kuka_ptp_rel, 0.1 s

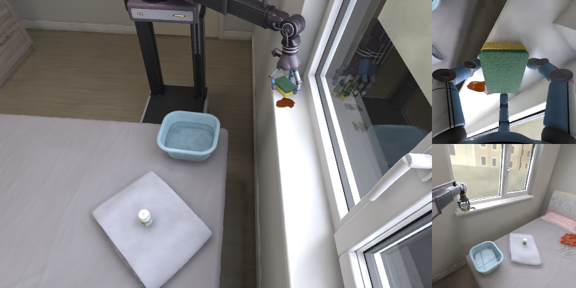R joints -54 160 160 -2 -80 -41, 531 644 471, 14 12 -98, -10 99 10, 88, tips 0 -52 147, 45 26 147, -46 26 147. Torso joints 718. Camera 1431 398 1198, -61 -3 -79, -7 100 2

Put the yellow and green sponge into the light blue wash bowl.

GRIP(69.4)
SET_thumb({thumb_x 0.0, thumb_y 2.2, thumb_z 0.0})
SET_index({index_x -3.1, index_y -1.9, index_z 0.0})
SET_middle({middle_x 2.8, middle_y -1.8, middle_z 0.0})
